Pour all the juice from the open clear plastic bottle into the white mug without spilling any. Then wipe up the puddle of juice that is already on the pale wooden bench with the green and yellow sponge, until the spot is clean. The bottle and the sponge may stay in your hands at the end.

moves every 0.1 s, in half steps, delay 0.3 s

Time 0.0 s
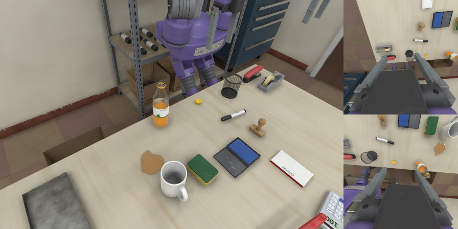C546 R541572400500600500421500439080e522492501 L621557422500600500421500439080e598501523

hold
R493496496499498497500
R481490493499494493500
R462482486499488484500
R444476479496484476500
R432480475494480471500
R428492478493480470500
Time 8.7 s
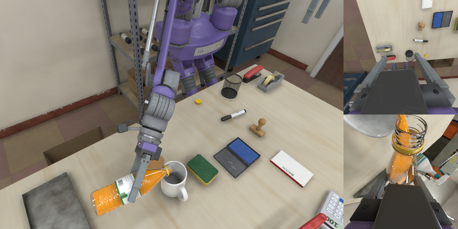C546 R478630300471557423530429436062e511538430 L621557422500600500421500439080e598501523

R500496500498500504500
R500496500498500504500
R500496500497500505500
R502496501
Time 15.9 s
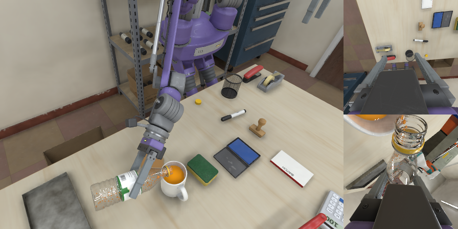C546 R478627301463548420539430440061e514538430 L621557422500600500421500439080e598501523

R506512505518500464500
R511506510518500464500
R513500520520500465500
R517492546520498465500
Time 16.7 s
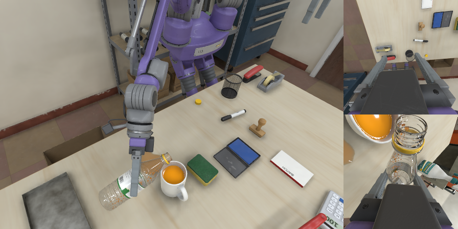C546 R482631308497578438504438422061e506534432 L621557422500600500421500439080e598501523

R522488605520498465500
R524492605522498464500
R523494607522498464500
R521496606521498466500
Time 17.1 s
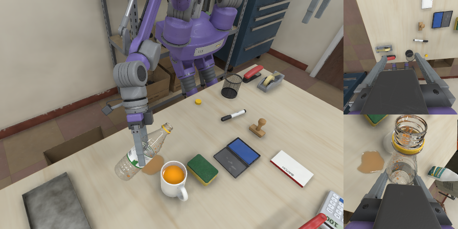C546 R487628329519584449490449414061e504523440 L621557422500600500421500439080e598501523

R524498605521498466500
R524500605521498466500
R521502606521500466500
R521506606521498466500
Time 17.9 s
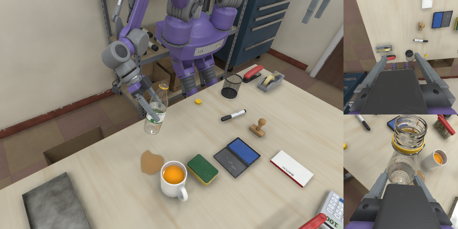C546 R497626374561574472475485404061e498514450 L621557422500600500421500439080e598501523

R504550524506498492500
R500540504
R500522500502500501519
hold
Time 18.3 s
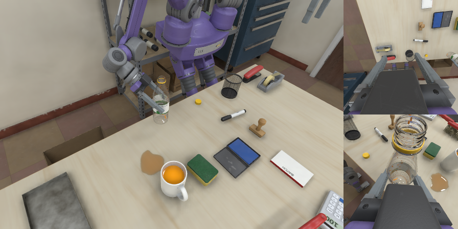C546 R500633389574564479474499403061e492519448 L621557422500600500421500439080e598501523

R499502502
hold
hold
hold
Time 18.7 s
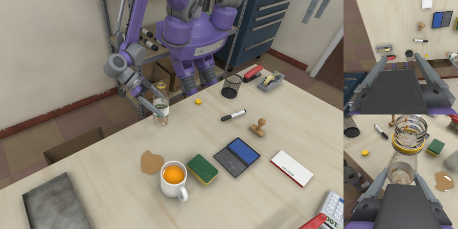C546 R500637390574564480474500403077e490523445 L621557422500600500421500439080e598501523

hold
hold
hold
R490492502
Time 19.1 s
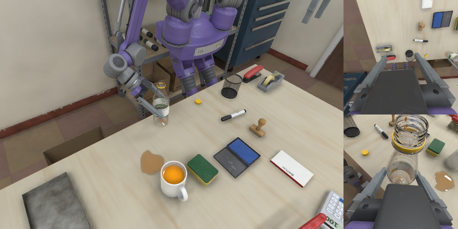C546 R500637390574564480474500403080e490523445 L621557422500600500421500439080e598501523

R475478505
R454462511
R441448515
R433438514
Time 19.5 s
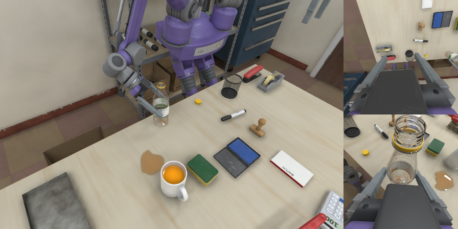C546 R499636390574564480474500403080e489522445 L621557422500600500421500439080e598501523

R433436505501502503500
R449436473504506506500
R469438440507508512500
R484444419510510516500
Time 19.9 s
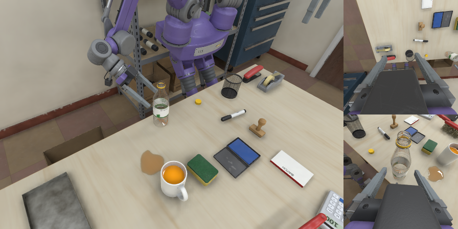C546 R486624393574564480474500403080e487517452 L621557422500600500421500439080e598501523

R493448410510512516500
R501452407509514518500
R507456405511514519500
R517462403512516521500
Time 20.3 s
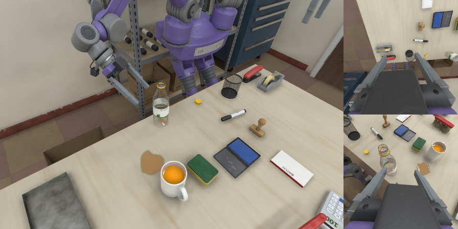C546 R479611380566572480468503405080e491512456 L621557422500600500421500439080e598501523

R524472402513518524500
R537484407513520524500
R551498411514520525500
R563514422514520527500
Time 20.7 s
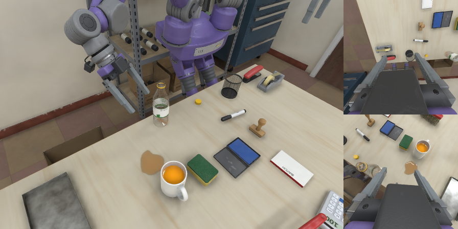C546 R481602360553583481458506410080e497512453 L621557422500600500421500439080e598501523

R572528435514518527500
R578542450513518524500
R581550462514516522500
R581556475512514521500
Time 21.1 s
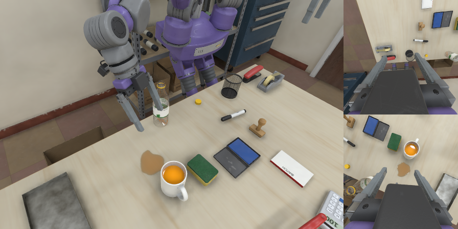C546 R494604340531594486443506418080e505518445 L621557422500600500421500439080e598501523

R583560485511514519500
R582564492509512518500
R580566495508512515500
R578564496508512515500
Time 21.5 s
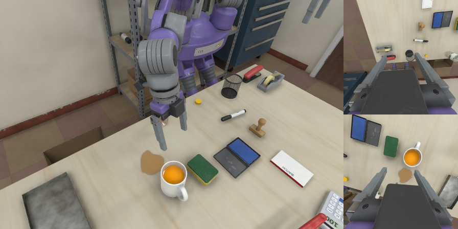C546 R509614335517598491434505425080e512523439 L621557422500600500421500439080e598501523

R574562499509510513500
R558548500508506511500
R538530501505504507500
R518514500
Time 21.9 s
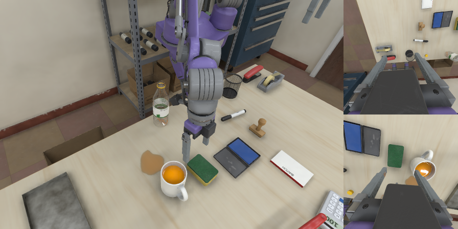C546 R527627333505600497428501431080e521531434 L621557422500600500421500439080e598501523

hold
hold
hold
R500516500
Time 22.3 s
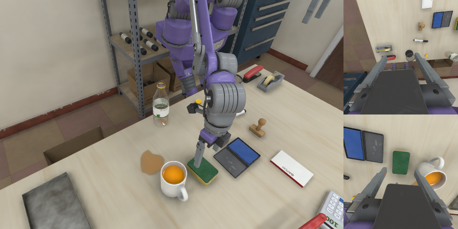C546 R534633333500600500426500433080e526537431 L621557422500600500421500439080e598501523

R502536501
R504562502
R504578500500502500500
R503574499
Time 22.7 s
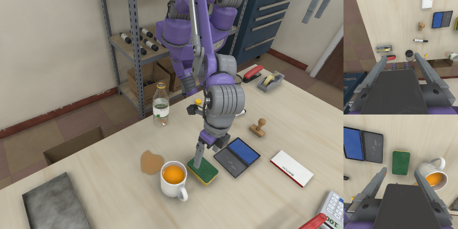C546 R534635333500600500426500433080e526538431 L621557422500600500421500439080e598501523

R502558501499500502493
R499538502
R500520500500500500500
R500508500
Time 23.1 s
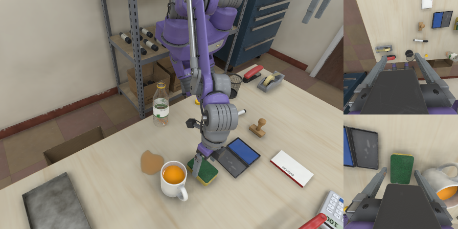C546 R534650333500600500425500434080e527545427 L621557422500600500421500439080e598501523

hold
R500500500500500500474
hold
hold
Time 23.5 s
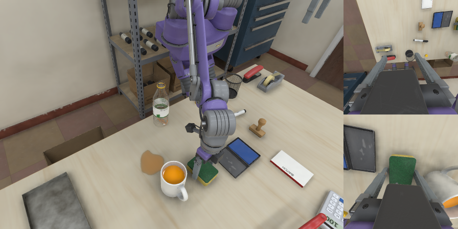C546 R534654333500600500425500434073e527548426 L621557422500600500421500439080e598501523

hold
R500498500
R500484500
R500468500
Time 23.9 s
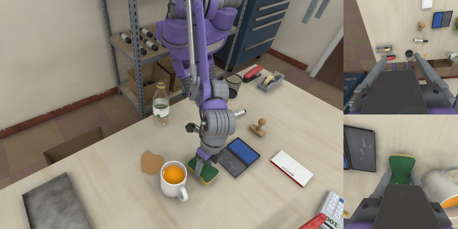C546 R534654333500600500425500434049e527548426 L621557422500600500421500439080e598501523

R500460500
R500462500
R500476500
hold
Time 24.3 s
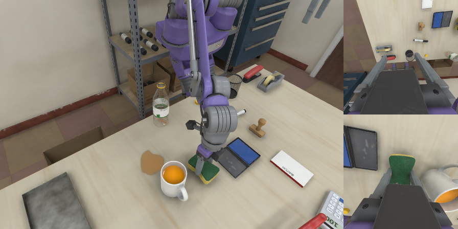C546 R534650333500600500425500434048e527546427 L621557422500600500421500439080e598501523

hold
hold
R493500519500502500500
R483500539500506500500
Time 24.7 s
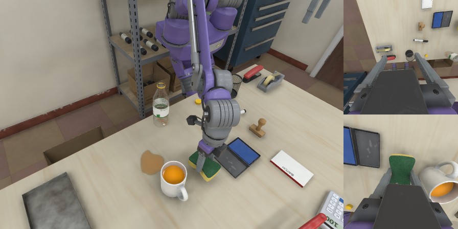C546 R534646333500600500425500434048e527543428 L621557422500600500421500439080e598501523

R466500564500510500500
R448500577500516500500
R423500565500520500500
R406500536502520501500
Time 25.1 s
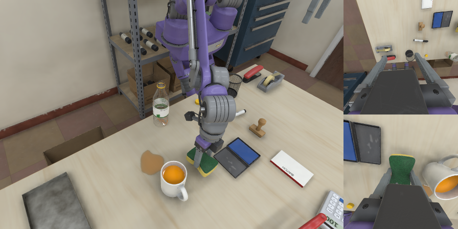C546 R532646339500600500423500436048e526539430 L621557422500600500421500439080e598501523

R398502499503520499500
R402508472501518498500
R426530465500512500500
R452548474
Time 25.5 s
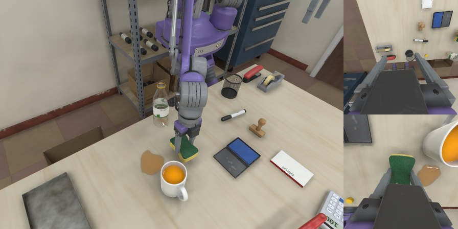C546 R515646350500600500415500447048e521529435 L621557422500600500421500439080e598501523

R470544483
R473528487
R466514483
R456506476
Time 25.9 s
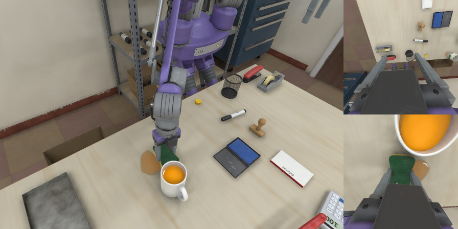C546 R500654344500600500412500453048e513539429 L621557422500600500421500439080e598501523

R451504473
R451502473
R452502476
R452502485
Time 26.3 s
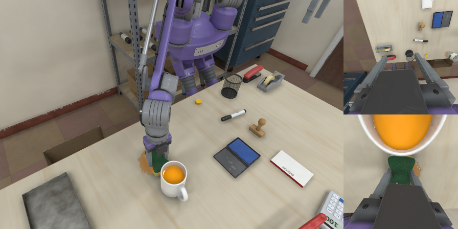C546 R493655340500600500412500453048e510543428 L621557422500600500421500439080e598501523

R458502508
R467502531
R487502540
R510502543
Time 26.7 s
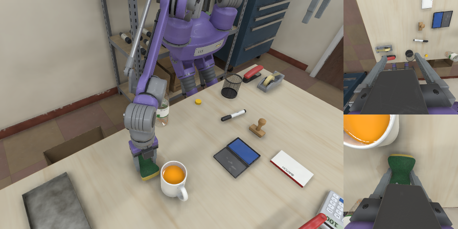C546 R483655337501600500412500453048e505548426 L621557422500600500421500439080e598501523

R531502537
R543502530
R549502527502500501500
R550500525
